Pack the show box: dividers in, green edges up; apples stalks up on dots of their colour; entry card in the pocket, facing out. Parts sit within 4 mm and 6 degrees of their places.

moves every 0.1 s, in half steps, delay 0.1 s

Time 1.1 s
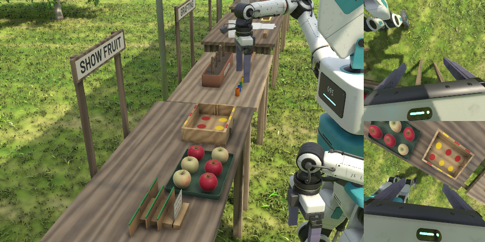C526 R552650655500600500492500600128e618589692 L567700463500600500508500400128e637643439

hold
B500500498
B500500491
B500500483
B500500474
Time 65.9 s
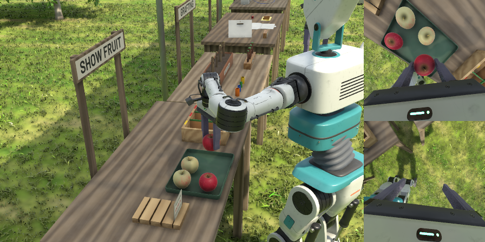C526 R652650733500600500582500557128e716589695 L515700604500600500452500588068e523634529

L492502611
L492504611502498500500
L494504610e459530611
L494504610
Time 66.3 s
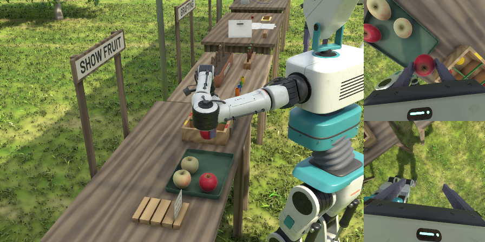C526 R652650733500600500582500557128e716589695 L513701628501600499451501587068e506645555

L492502609501498502500
L492504609
L492502609
L494502610502500500500
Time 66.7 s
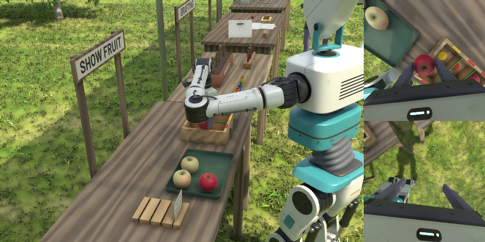C526 R652650733500600500582500557128e716589695 L511702652500600499450501586068e502650580

L492502609502498500500
L491504607e519494599
L492502599
L494500585
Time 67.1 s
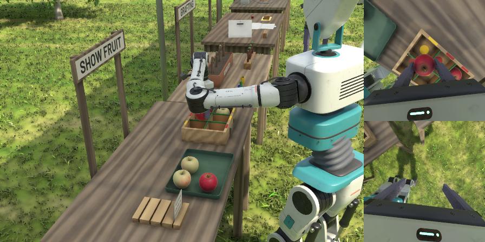C526 R652650733500600500582500557128e716589695 L510703676501600499449502586068e504651603

L493500562
L494502540
L498500518502498500500
hold
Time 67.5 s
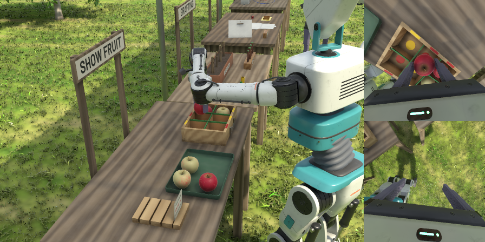C526 R652650733500600500582500557128e716589695 L509703690501600499449501586068e509649617

L498498500
hold
L500502500
L500512500500502500500
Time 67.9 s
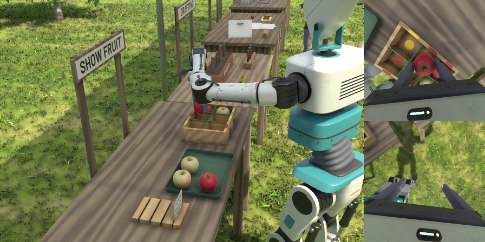C526 R652650733500600500582500557128e716589695 L509703691500600500448500585068e509649617

L500526500500504500500
L500542502
L500554500
L502554499502502500500
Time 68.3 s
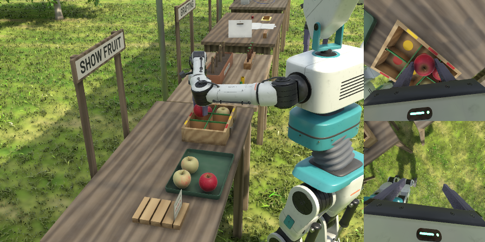C526 R652650733500600500582500557128e716589695 L509709691500600500449501586068e510652617

L500548498
L500536498500502500500
L500526500
L502512500
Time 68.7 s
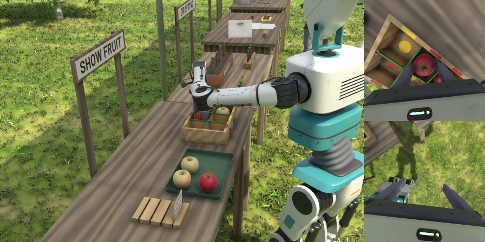C526 R652650733500600500582500557128e716589695 L509720691500600500450500587068e510657616

hold
hold
hold
L500502500500500500510
L500502500500500500504
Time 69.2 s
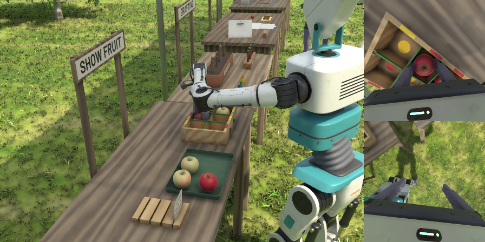C526 R652650733500600500582500557128e716589695 L509721691500600500451500587068e510658616

hold
hold
L500500500
hold
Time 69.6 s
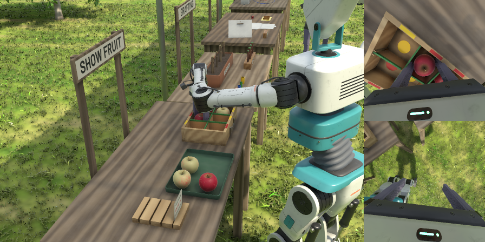C526 R652650733500600500582500557128e716589695 L509721691500600500451500587072e510658616

hold
hold
hold
hold
L500486500
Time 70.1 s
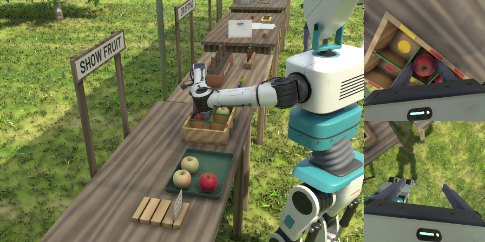C526 R652650733500600500582500557128e716589695 L509721691500600500451500587072e510658616

L500468500
L498444500
L498428493500500500514e491462496
L495432462
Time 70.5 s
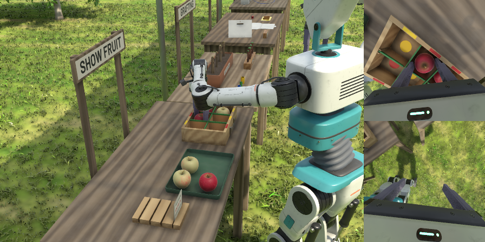C526 R652650733500600500582500557128e716589695 L509714691500600500451500587072e510655616

L489452427
L482478405
L483498393
L482506389498502500500
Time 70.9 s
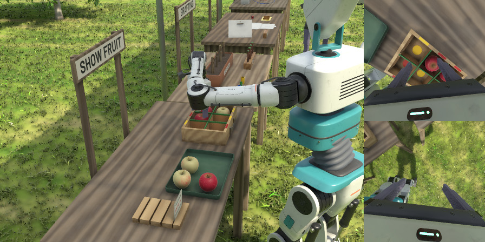C526 R652650733500600500582500557128e716589695 L507704677500600501451499587086e504650603

L482506389
L482506389
L481506390
L481506390
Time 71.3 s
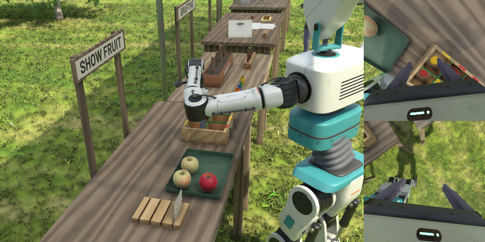C526 R652650733500600500582500557128e716589695 L503705653499600501451499587086e502650578

L483506391
L484506389498502500500
L482506389
L481504390
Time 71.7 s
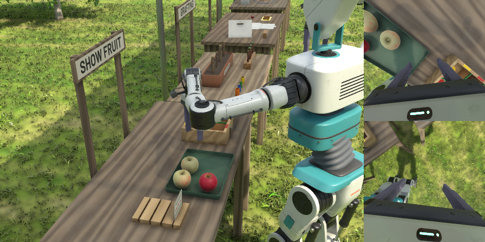C526 R652650733500600500582500557128e716589695 L499706629499600500452499588086e507645554

L483504393
L485504402
L486504414e549472442
L488502438500502500500
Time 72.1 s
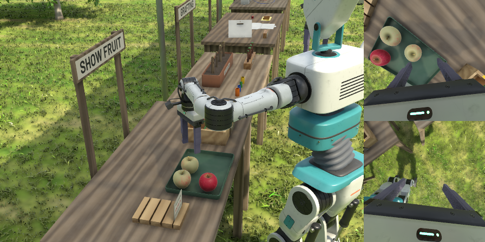C526 R652650733500600500582500557128e716589695 L495707605500600500452500588086e518635534

L493502461
L496502481
hold
hold
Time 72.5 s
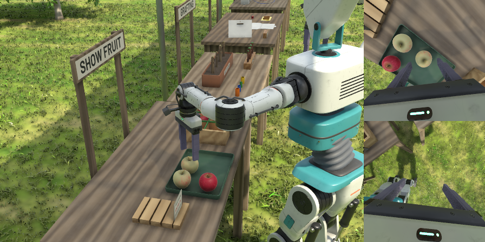C526 R652650733500600500582500557128e716589695 L493707596500600501453499588086e525632527

hold
L500512498
L499528498
L499548498
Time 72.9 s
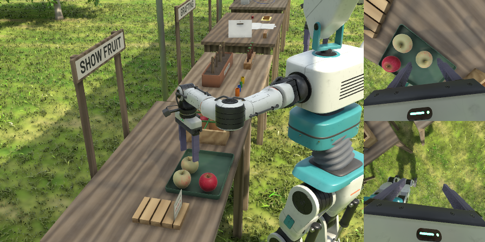C526 R652650733500600500582500557128e716589695 L493709595500600500453500588086e525632527

L500560500
L500554500
L500538500500500500500
L500520500
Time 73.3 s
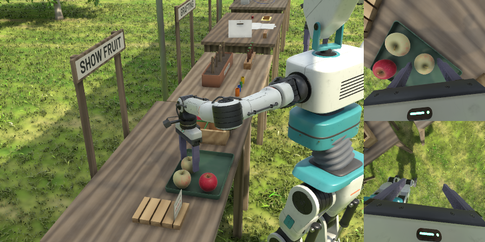C526 R652650733500600500582500557128e716589695 L493721595500600500453500588086e523633529

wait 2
L500498500500500500476
hold
L500500500
hold
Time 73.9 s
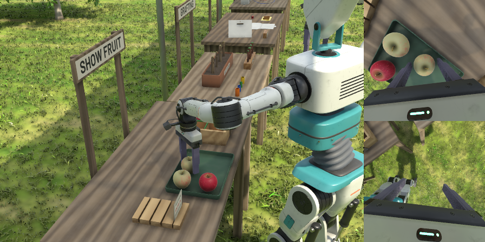C526 R652650733500600500582500557128e716589695 L493722595500600500453500588086e523633530

hold
hold
hold
hold
L500488500500500500496
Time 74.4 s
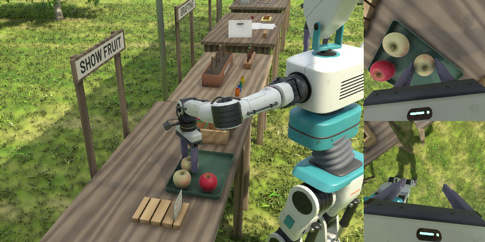C526 R652650733500600500582500557128e716589695 L493722595500600500453500588065e523633530

L500472500
L500448500
L501430502
L506420516
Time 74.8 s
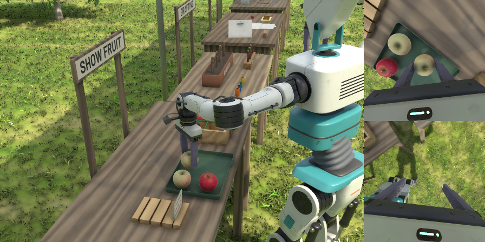C526 R652650733500600500582500557128e716589695 L493714595500600500453500588065e524632528

L514424536
L526450564
L535478585500498500500
L539496594
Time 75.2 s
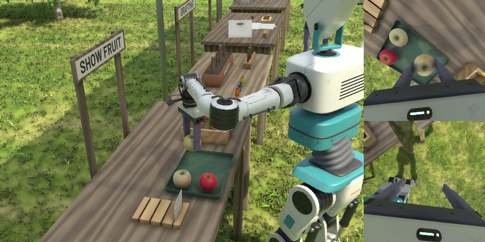C526 R652650733500600500582500557128e716589695 L497701605500600500453500588065e520634532

L540502596500498498500
L542504599500498498500
L540502598
L540502596502498500500e465528601
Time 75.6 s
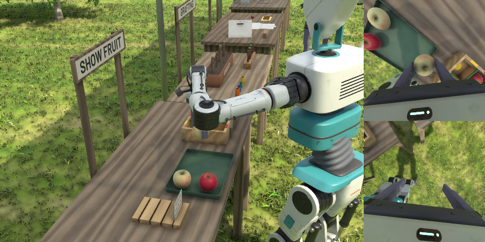C526 R652650733500600500582500557128e716588695 L506701627500600499451501587065e508643550

L540502596
L540502596
L542504597500498500500
L540504596
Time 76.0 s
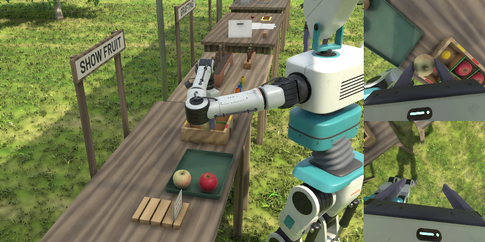C526 R652650733500600500582500557128e716589695 L515702648500600500450501587065e502649573

L540502596502498500500
L541502594
L541502592
L535502585502498500500
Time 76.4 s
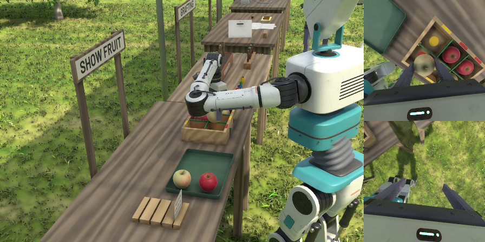C526 R652650733500600500582500557128e716589695 L524703669500600499449501586065e503653597

L530502573
L520502552
L515500532
L506498516
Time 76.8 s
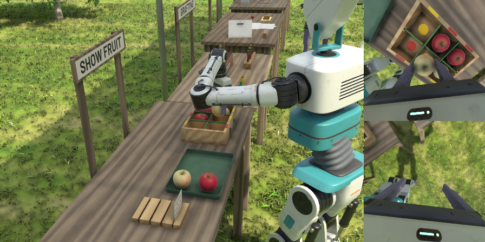C526 R652650733500600500582500557128e716589695 L530703683500600499448500586065e508653613

hold
hold
L500500498
L500502498
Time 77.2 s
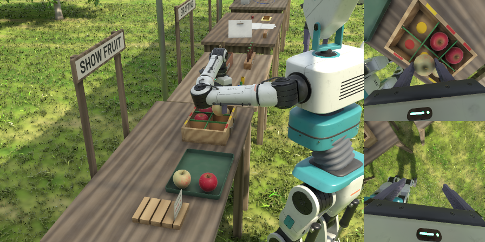C526 R652650733500600500582500557128e716589695 L531703684500600500448500586065e509653615

L500512498500502500500
L500528498
L500544500500502500500e499512494
L500554500
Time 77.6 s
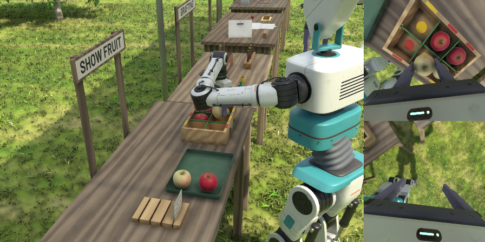C526 R652650733500600500582500557128e716589695 L531707684500600500449500586065e509655614

L498554500
L498548500500502500500
L498536501
L500524502
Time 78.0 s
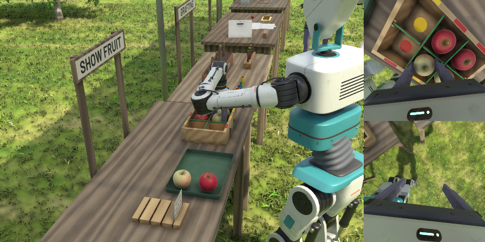C526 R652650733500600500582500557128e716589695 L530719684500600500450500587065e509659613

L502512500
hold
hold
L500504500500500500510
L500504500500500500504
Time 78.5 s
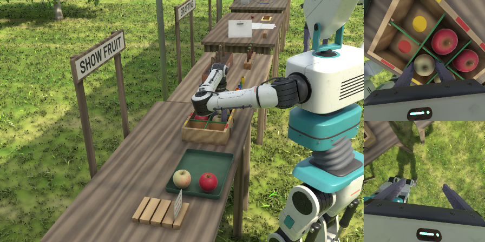C526 R652650733500600500582500557128e716589695 L530721684500600500450500587065e509660613

hold
hold
hold
hold
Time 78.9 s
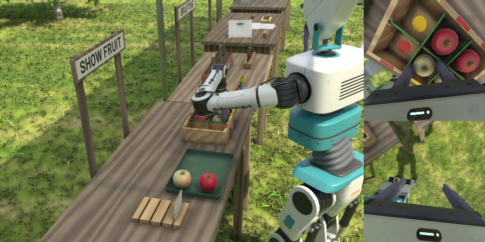C526 R652650733500600500582500557128e716589695 L530721684500600500450500587069e510660613

hold
hold
L500486500
L500468500
L500444498
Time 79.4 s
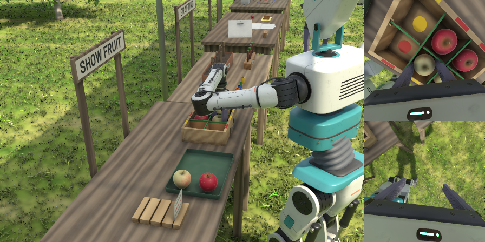C526 R652650733500600500582500557128e716589695 L530719684500600500450500587069e509660613

L498428491500500500517
L484432465
L473452434
L464478409
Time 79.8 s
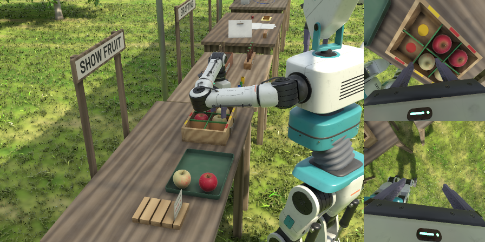C526 R652650733500600500582500557128e716589695 L528705679499600500450499587085e507655610

L461496400
L459504397498502500500
L460506395e491484387
L459504397
